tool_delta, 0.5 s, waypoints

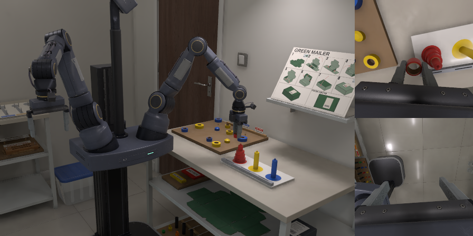R -456 428 1207, 0 100 0, -81 0 -59, 110. L 318 621 1726, 0 100 1, 32 1 -95, 32. Base. Camera 754, 0 30 96, 100 -1 0

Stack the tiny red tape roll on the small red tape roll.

R501500500 L489565502500500504490 B500500500
